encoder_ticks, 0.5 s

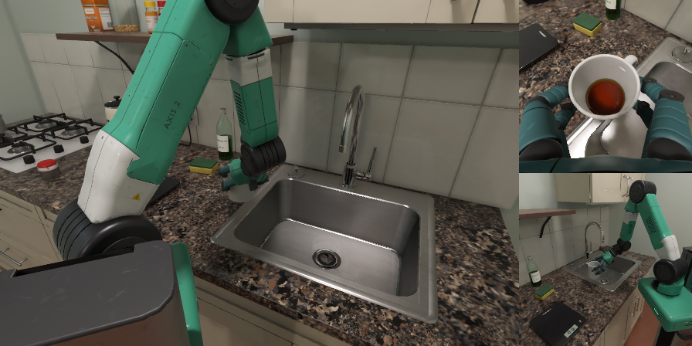R joints 64 29 140 -74 -46 105, 392 -280 1023, 76 1 -65, 1 -100 0, 67, tips 19 -42 146, 18 41 146, -18 40 146, -18 -42 146. Torso joints 861. Camera -315 -108 1433, 84 -27 -47, -31 -95 0
2771,2375,3641,1208,1529,3238,67,19,-42,146,18,41,146,-18,40,146,-18,-42,146,861

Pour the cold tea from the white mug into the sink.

2877,2423,3624,1401,1540,3183,53,18,-17,141,18,-2,134,-18,-2,133,-18,2,133,861
